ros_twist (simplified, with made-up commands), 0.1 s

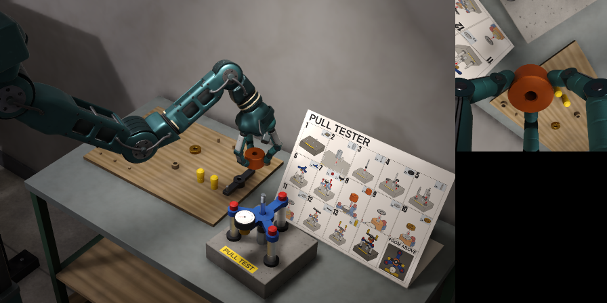R 563 -276 203, 0 1 -100, -36 93 0, 44, tips 0 -30 152, 26 15 152, -26 15 152. Base. Camera -565 -1063 1271, 63 49 -61, 61 -80 -1

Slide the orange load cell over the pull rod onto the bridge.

twist: {linear: {x: -0.157, y: -0.167, z: 0.075}, angular: {x: -0.01, y: 0.01, z: -0.85}}
gripper: {position: 0.029}
thumb: {thumb_x: 0.000, thumb_y: 0.000, thumb_z: 0.000}
index: {index_x: 0.000, index_y: 0.000, index_z: 0.000}
middle: {middle_x: 0.000, middle_y: 0.000, middle_z: 0.000}
cmd_vel: {linear: {x: 0.000, y: 0.000}, angular: {z: 0.00}}
